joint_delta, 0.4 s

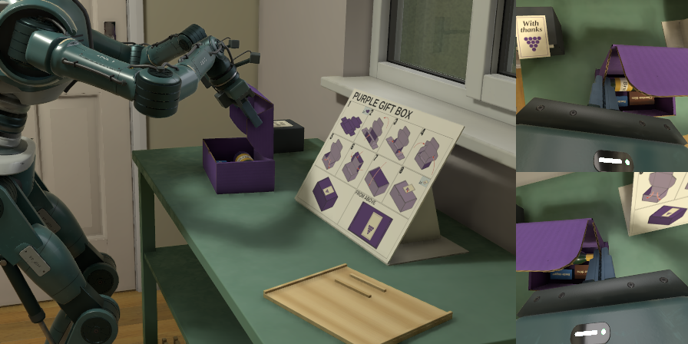R joints 72 39 -74 109 48 -79 56, 544 -121 182, 57 10 -81, 19 -98 1, 2. L joints 59 35 -58 110 41 -87 49, 539 120 180, 57 -11 -82, -19 -98 0, 2. Torso joints 368. Base. Camera 205 -1876 581, 19 94 -28, 98 -19 2

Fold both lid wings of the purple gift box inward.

R500441467516401410681498 L495443463517383416658498 B500500500
